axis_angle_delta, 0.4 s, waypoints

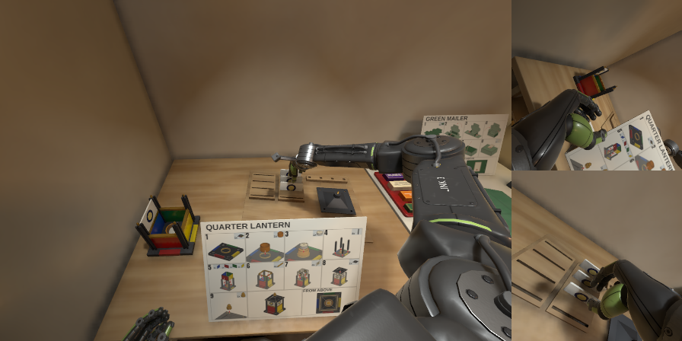R 554 -451 110, 1 0 -100, 85 -52 1, 21, tips 15 29 124, 24 65 125, 6 65 125, -10 40 66, -21 39 59. L 272 99 152, 42 -90 8, -88 -39 26, 26, tips 15 -27 124, 21 -67 125, 4 -67 126, -12 -68 122, -27 -70 109. Base. Camera 95 -40 678, 67 -34 -66, -45 -89 0

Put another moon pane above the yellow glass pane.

right position: 0.3 -0.2 -4.2; rotation: 0.95 0.30 -0.01 0.1; gripper: 2.1; thumb: 0.0 0.0 0.0; index: 0.0 0.0 0.0; middle: 0.0 0.0 0.0; ring: 0.0 0.0 0.0; little: 0.0 0.0 0.0
left position: 0.0 0.0 0.0; gripper: 2.5; thumb: 0.0 0.0 0.0; index: 0.0 0.0 0.0; middle: 0.0 0.0 0.0; ring: 0.0 0.1 0.0; little: 0.0 0.0 0.0
base: 0.0 0.0 0.0
